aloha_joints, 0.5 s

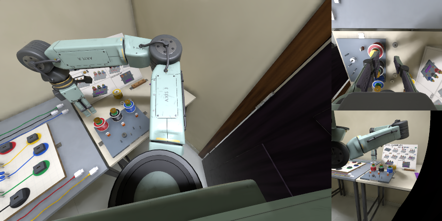R joints 17 108 -85 105 -71 91 145, 601 292 919, -1 -1 -100, 84 55 -1, 37. Torso joints 618. Base. Head -10 54. Camera 228 -12 1338, 58 -10 -81, -17 -99 0
[0.297, 1.888, -1.478, 1.828, -1.231, 1.582, 2.537, 0.31, 0.618, 0.000, 0.000, 0.000, -0.166, 0.938]

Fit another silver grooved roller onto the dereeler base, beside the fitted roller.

[0.196, 1.806, -1.660, 1.754, -1.354, 1.442, 2.523, 0.31, 0.616, 0.000, 0.000, 0.000, -0.166, 0.938]
